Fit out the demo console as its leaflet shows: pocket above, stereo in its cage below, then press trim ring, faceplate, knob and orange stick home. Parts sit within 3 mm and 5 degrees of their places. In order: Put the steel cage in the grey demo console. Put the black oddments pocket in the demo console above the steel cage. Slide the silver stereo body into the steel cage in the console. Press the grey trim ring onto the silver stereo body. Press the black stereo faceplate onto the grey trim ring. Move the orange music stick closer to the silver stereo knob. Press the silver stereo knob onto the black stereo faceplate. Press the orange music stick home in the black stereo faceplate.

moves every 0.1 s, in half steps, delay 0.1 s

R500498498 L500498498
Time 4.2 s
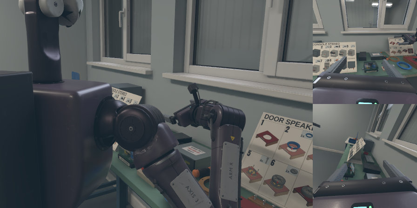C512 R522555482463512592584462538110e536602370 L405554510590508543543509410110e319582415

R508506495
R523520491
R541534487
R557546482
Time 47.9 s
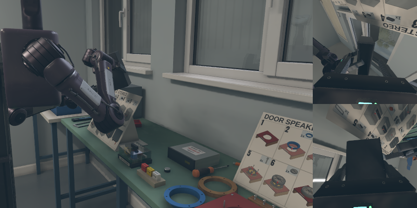C512 R450535590536540584409534523103e459565482 L435548597583451475519483597084e337580548

R498498496502500500500
L498498498
hold
L500498496
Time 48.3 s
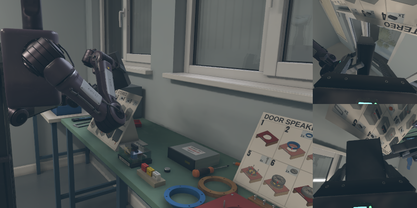C512 R449535590536540584409534523103e460565482 L436547596583451476519483597084e337581548

L513490493
L527482488500500498500
L535476486
L535474484
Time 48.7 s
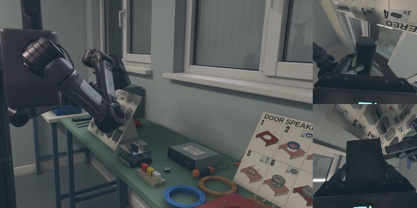C512 R449535590536540584409534523103e459565481 L441544595583450476518483597084e341582548

L531478486
L527482488
L515488493
hold
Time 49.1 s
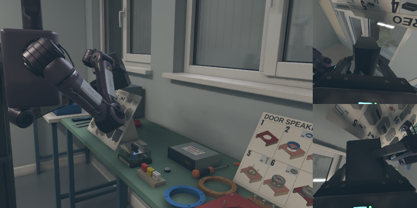C512 R450535590536540584409534523103e459565482 L447540593583450475519483597084e345583548

hold
L498500496500498500460
L498498496500500500460
L498498496500500500460
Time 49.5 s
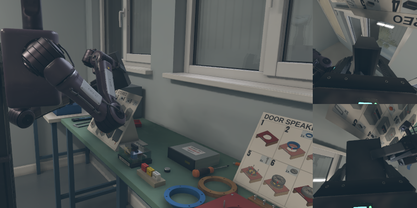C512 R449535590536540584409534523103e459565482 L447540593583450476518484597084e345583548

hold
hold
L500498496500500500460
L500498496500500500460
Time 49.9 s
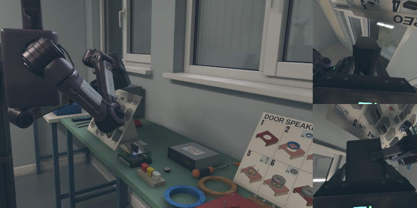C512 R450535590536540584409534523103e459565482 L447540593583450476518484597058e345583548

L498498498500500500490
L498498498500500500490
L498498496500500500490
hold
L500498496
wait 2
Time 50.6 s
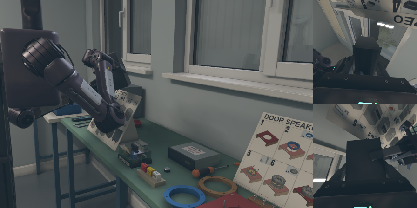C512 R450535590536540584409534523103e459565482 L447540593583450476518484597058e345583548

hold
R498498498500500500514
hold
hold
hold
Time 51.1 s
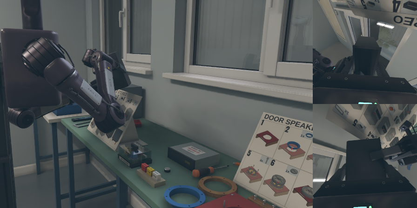C512 R449535590536540584409534523110e459565482 L447541593583450476518484597058e345583548

hold
Re494508496
Re490512493
R495494490
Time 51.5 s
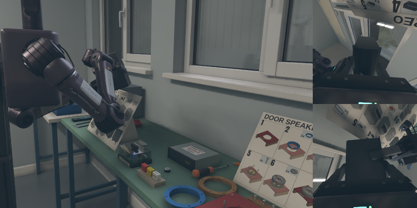C512 R450536590536540584409534523110e458566481 L447541593583450476518484597058e345583548

R488486473
R481480459
R476474444
R476474444 L490500503498500500500
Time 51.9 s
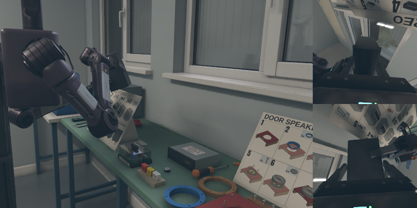C512 R447532584536540584409534523110e446573482 L447541593583450476518484597058e345583548

R481480455 L471504518492498501500
R490486469 L451510537486498505500
L432514554480498507500
R498498496 L417518567475496508500
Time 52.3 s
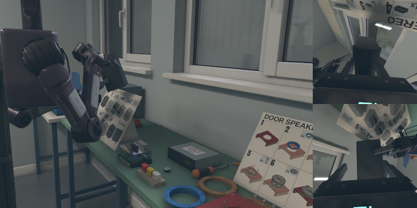C512 R443529576536540584409534523110e436577483 L439542599585451481517492598058e340582546

L411522574471496508500e476492496
R498498496 L411524578467496508500e482494503
L412524582465494508500
L414526584465492508500
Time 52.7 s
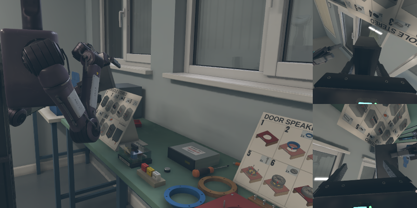C512 R443529576536540584409534523110e436577483 L420548617589454495514516598058e335580547

L416528589462492505500
L420530593458492503500
L427534595456490503500
L433536600454488503500
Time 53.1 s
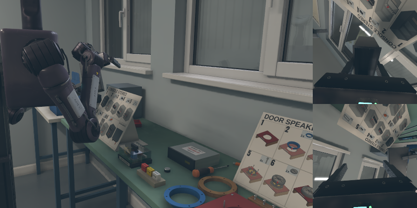C512 R443529576536540584409534523110e436577483 L402555637591460514507545589058e332579552

L441538604450486501500
L455544609444484498500
L472548612440482494500
L492550614439478490500
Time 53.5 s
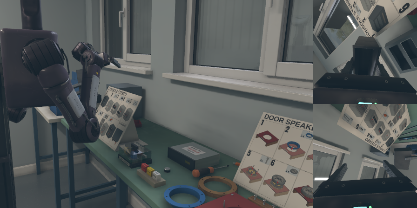C512 R443529576536540584409534523110e436578483 L390564661588471538499577564058e334580560

L515552609439476488500
L538550599441474484500
L556546586445474482500
L565538571455478485500
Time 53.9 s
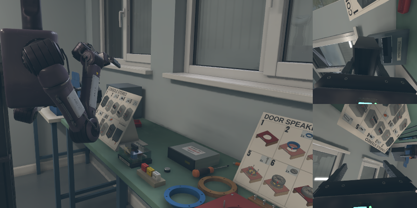C512 R443529576536540584409534523110e436578483 L395576685576485563501597522058e349584567

L561526552473486490500
L552514536486492493500
L544506525
L533500516
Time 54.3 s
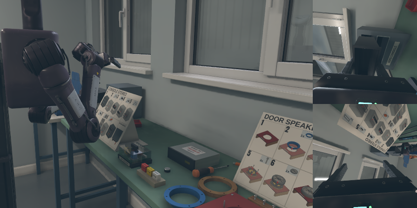C512 R443529576536540584409534523110e436577483 L408582696569493572507600504058e359585572

L516496507
hold
L500496496
hold
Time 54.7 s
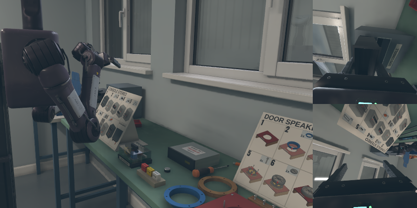C512 R443529576536540584409534523110e436578483 L411582698569493572506600504058e360585573

hold
hold
L500496496
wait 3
L500494506502500500500
L499492516504500500500
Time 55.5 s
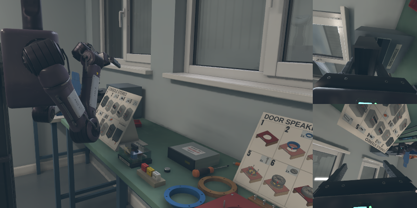C512 R443529576536540584409534523110e436578483 L411582698569493572506600504058e360584574

L501494514
L506496506
L508496503
L510496503
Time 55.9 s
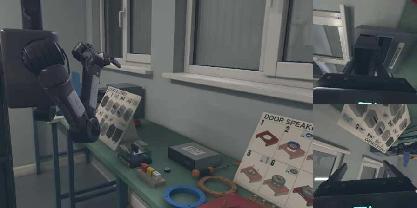C512 R443529576536540584409534523110e436578483 L412581701569492572506600505058e361584576

L510498503
L508498503
L504496500
L502496498
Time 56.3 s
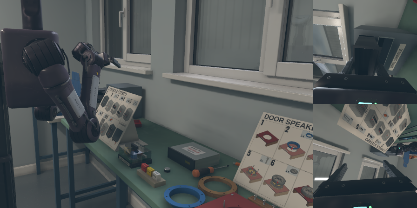C512 R443529576536540584409534523110e436578483 L414582703569492572506600505058e362583577

L502498494
L502500494
hold
L500498496
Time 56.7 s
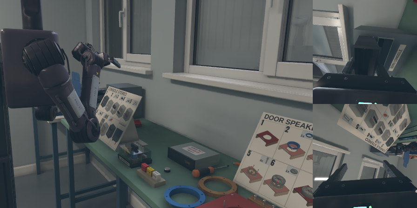C512 R443529576536540584409534523110e436578483 L415582702569492572506600505058e362584577

L502498498
L504496500500502502500
L506494502498502504500
L510494505496502504500
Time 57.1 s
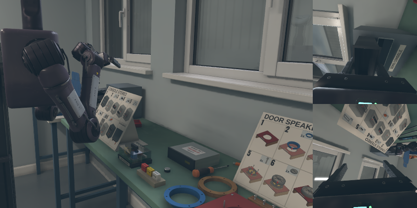C512 R443529576536540584409534523110e436577483 L415582703570493571505600504058e362583578

L512494507498504506500
L512494507498504506500
L512494507498502504500
L511494509498502504500
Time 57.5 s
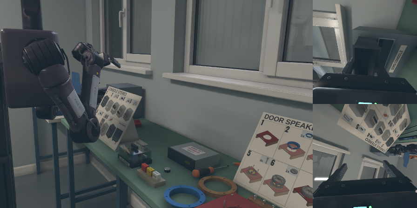C512 R443529576536540584409534523110e436578483 L418581705571498570502600501058e362582582

L515494511
L519494513
L521496513
L521496511
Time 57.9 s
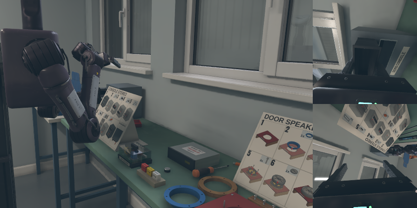C512 R443529576536540584409534523110e436578483 L422581708572500569500600500058e363581585

L519496509
L517496509
L510496505
L502496500
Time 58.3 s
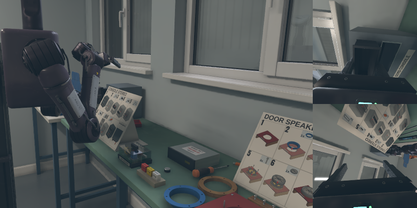C512 R443529576536540584409534523110e436578483 L426581711572499569501600500058e366580588

hold
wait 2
L498496496500500500514
L498496496500500500508
hold
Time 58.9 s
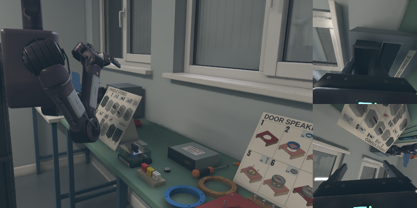C512 R443529576536540584409534523110e436578483 L426581711572500569500600500058e365580588

hold
L496498496
L485498487
L471498478
